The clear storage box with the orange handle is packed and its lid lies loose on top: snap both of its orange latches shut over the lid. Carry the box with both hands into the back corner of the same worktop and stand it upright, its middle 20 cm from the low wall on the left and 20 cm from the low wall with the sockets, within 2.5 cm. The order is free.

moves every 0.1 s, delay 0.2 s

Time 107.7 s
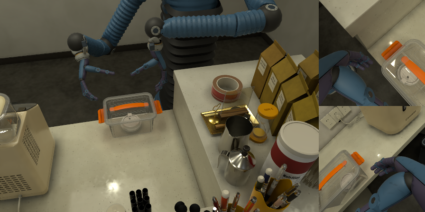C545 R438696475583545468447550432116t515473639i523611642m506611642r489612637e417729612 L485690475441574468422438499116t515527639i523389642m506389642r489388637e616634516

R512512464 L505516467
R511503466 L505503468
R509498471 L505498472
R506490483 L503490483499500501500
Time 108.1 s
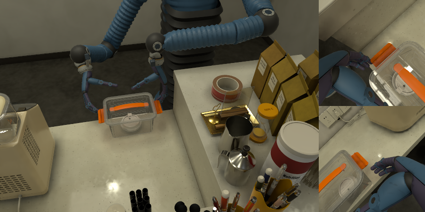C545 R443705461583545467447550432116t515473639i523611642m506611642r489612637e420730601 L486701462441575469422438499116t515527639i523389642m506389642r489388637e614638517

R503483494 L500484493498500501500
R502478500 L500479500497500501500
R501475501 L500477503497500501500
R502475501 L501478503496500501500
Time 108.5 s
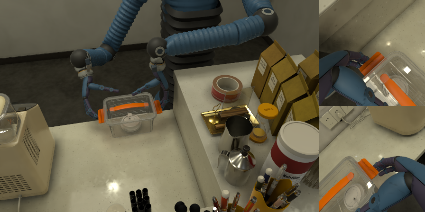C545 R445701454583545467446550432116t515473639i523612642m506611642r489612637e419728595 L487698455440574468422437500116t515527639i523388642m506389642r489388637e614635516

R504479502 L500481503496501502500
R506485502i500499500 L497486502496501502500
R508490503 L495491502496501502500
R509493503i501498501 L492494503496501501500i500502501
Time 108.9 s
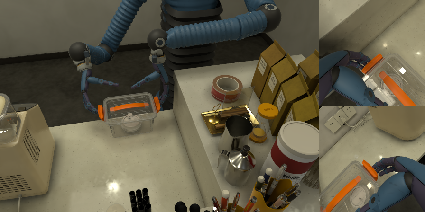C545 R446693454583545467446549432116t515473639i523612642m506611642r489612637e417726591 L487690456439570464424436504116t515527639i523388642m506389642r489388637e615632516

R510496503i501495501 L492496502497501501500i500504501
R509497503i501493502 L493497501498500501500i500506502m500504501
R506498502m500495501 L497499501i500507502
R499500499i500492503m500493502 L503501504i500509502m500507502
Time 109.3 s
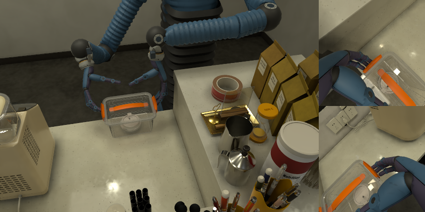C545 R448691455583545466445549432116t515473639i523615641m506616641r489613637e418727591 L484688455438569462424436507116t515527639i523384641m506384641r489387637e614631516

R492504496501499499500i500491503m500492502 L510504505499501502500i500510502m500509502r500502501
R493511494i500492502m500493501 L511511502498501503500i500509502
R498517494501499500500m500498500 L508518499497502503500
R504520494502499500500i500503499m500502500 L503519498495503504500i500498499m500498499
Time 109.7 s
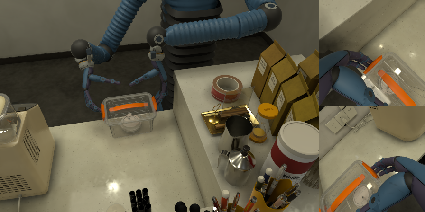C545 R446693453583545467445550433116t515473639i523608643m506609643r489612637e418726591 L486689456438568461424435508116t515527639i523392643m506391643r489388638e618633516

R509517495m500503500 L499516498492503506500i500495499m500497499
R513510498501500500500i500504499 L495511501489504507500
R515503502 L492504504488504507500
R514499504 L493500505490504507500m500499500
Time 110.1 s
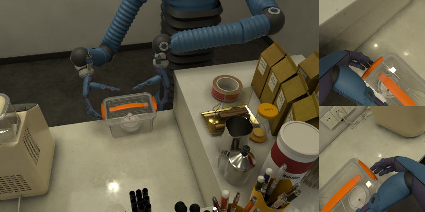C545 R448701451583546469446551433116t515473639i523610643m506610643r489612637e420728591 L486697455432560458429431517116t515527639i523390642m506390642r489389638e622639517

R511499503 L495500505493503505500
R507498502 L497499502
R505498501 L497498501
Rm500499500 L498498500500500501500
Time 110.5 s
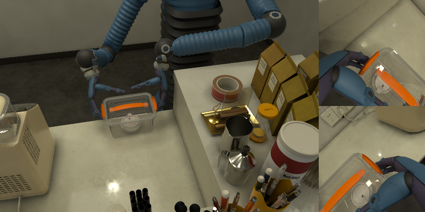C545 R453702452583546468446551433116t515473639i523612642m506612642r489612637e421729591 L483698456425549454436429530116t515527639i523388642m506389642r489389638e624642518

Ri499497501m500498500
L499498501i499503501m500502501
R502498502501499500500i499496501m500497500 Li499504501
Lm500503501
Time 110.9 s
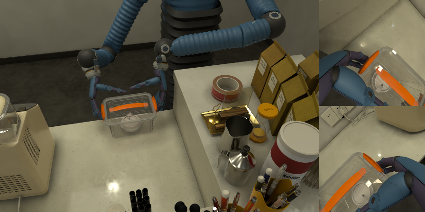C545 R453702451582547468445551434116t515473639i523613642m506613642r489612637e422729591 L483698456426549454436429529116t515527639i523387641m506388642r489389638e623642518

Ri499495501m500497501
R503495501m500497501 L499495501i500504502
R503489501i499495501m500496501 L499489501i500505502
R503482501i500494502m500496501 L499481501
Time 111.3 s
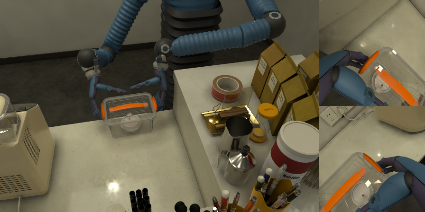C545 R453702452582547468445551434116t515473639i523613641m506613642r489612637e421729591 L483697456426549454435429529116t515527639i523387642m506388642r489389638e623642518

R503475502 L499475501m500504500
R502473502m500495501 L499473502i500506501
R502476502i500493502 L499476502i500507501
R503482502i500493502 L499482501m500504501
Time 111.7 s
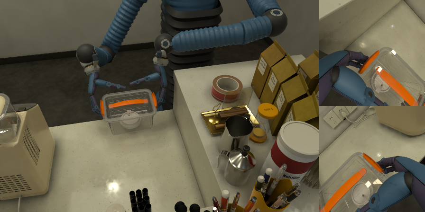C545 R453693452582547468445551434116t515473639i523613642m506612642r489612637e419726587 L483689456426549454436429529116t515527639i523387642m506388642r489389638e624637517

hold
R503496501i500493501 L498496501i500506502
hold
Ri500493501m501495500 L498497501
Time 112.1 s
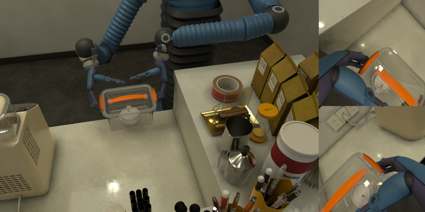C545 R453690452582547468445551434116t515473639i523612642m506612642r489612637e418725585 L483685456426549454435429529116t515527639i523388642m506389642r489389638e624635517

Ri500493502 Li500507502m500504501
R503497500 L499497500
R505498492i500493502 L500498493
R507498482500497499500 L502498484499499501500
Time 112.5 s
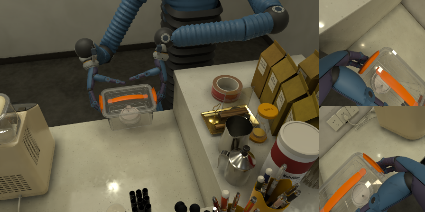C545 R453689451582547468445551434116t515473639i523611642m506611642r489612637e418725585 L483685456426549454435429529116t515527639i523388642m506389642r489389638e624635517

R509498470500495499500 L503498474499497501500i499507501
R510498462500495499500 L504498467500497502500
R512498455499494499500 L506499461500496502500m501504500
R514499451499494500500i500492502m500496501 L507499457500496501500
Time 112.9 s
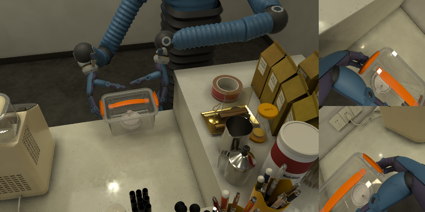C545 R455690440584547472448552432116t515473639i523611642m506611642r489612637e419722574 L485685445428549451434430527116t515527639i523389642m506389642r489389638e622635517

R514499449500494500500 L506498456499495501500i500507502
R513499449500494499500 L506498456499495501500
R513500449499494499500m500496501 L507500456499495502500
R514501449499494500500 L507500455499495502500
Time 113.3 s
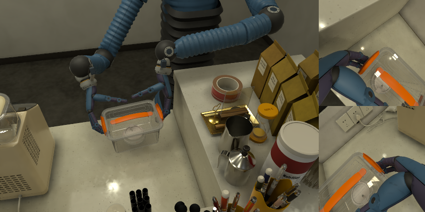C545 R460690419586547478453552428116t515473639i523611642m506611642r489612637e423714556 L489686426432549445432430521116t515527639i523389642m506389642r489389638e617635516

R515501449500494500500 L507501455499495501500
R514502449500494499500m500497501 L506502455500495501500
R514503449500494499500 L506504455499495502500m500504501
R514505450499494500500 L506505457499495502500
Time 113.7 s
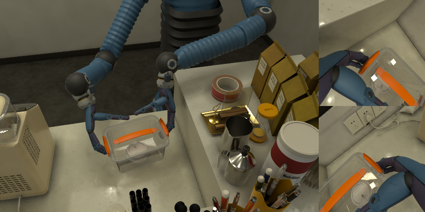C545 R464692397587547486460552425116t515473639i523611642m506611642r489612637e431704537 L493688406437549440431430516116t515527639i523389642m506389642r489389638e607636516

R514506453499495500500 L505506459499496501500
R513508458500495500500 L504507463499496501500
R511510466500496500500 L503509471499496501500m500503501
R510511474499496500500i500491502 L502510479499497501500
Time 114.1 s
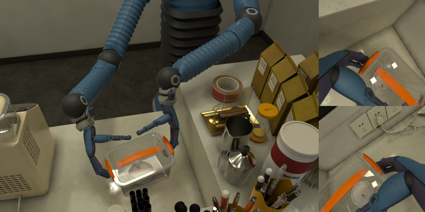C545 R469696377588547492465552422116t515473639i523611642m506611642r489612637e441691520 L497692388441549436430430511116t515527639i523389642m506389642r489389638e592637517

R508511485 L501510488
R507509494 L500509495499499502500
R505507500 L499506499
R504503501m501496500 L498502501
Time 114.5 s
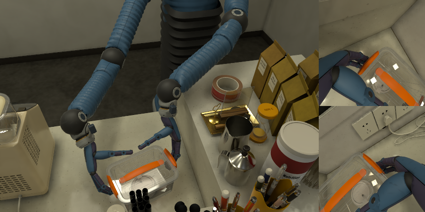C545 R471701368588547494468551420116t515473639i523611642m506611642r489612637e446684513 L498697381443549434430430508116t515527639i523389642m506389642r489389638e581639519

R504501502 L497500503499501501500
Rm500497500
R504500502 L498499502
R504500502501498499500i499492502
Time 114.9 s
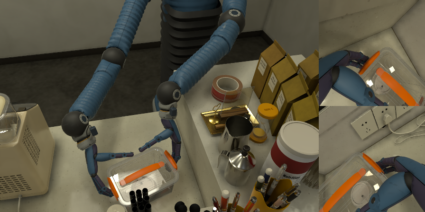C545 R471702368588547493467550420116t515473639i524611642m507610642r489612637e446684513 L498698381444549433429430508116t515527639i523390642m506390642r489389638e579640520

Rm500498500 Lm499501500
Li499505501
R503500502501499500500i499493502m499499501 L498499503
R501500500500500500500 L500500503500500501500i499504501m500500501
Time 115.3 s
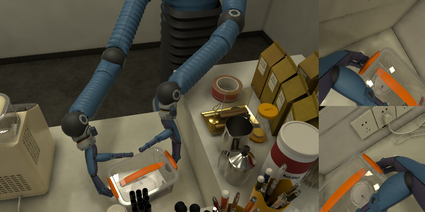C545 R471702368588547494467550420116t515473639i524610642m507609642r489612637e446684513 L499698381444549433429430508116t515527639i523391642m506391642r489389638e579640520

R499500498500501501500m499500501 L503501504501499499500
R497500497500502502500i499496501m500501500 L506501505501499498500i499502501m500499500
R494497496499503503500m500502499 L510498505502498497500m500499499
R491494494497505504500i500503499 L514495506503497496500i500497499
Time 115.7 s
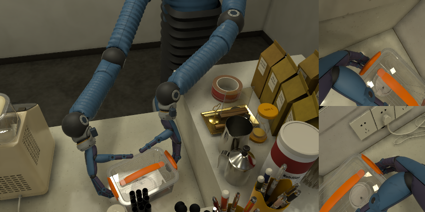C545 R470704366587549492464549421116t515473639i523604644m506609643r489612637e447683513 L499700381446551433427432506116t515527639i522394643m506390643r489389638e579640520

R492487494497505504500i500506498 L512489507503497496500i501496499m500499500
R495481497 L509482505502498497500i501496499
R497471501499501501500i500503499 L504472506501499498500
R498463506500501501500 L500464508
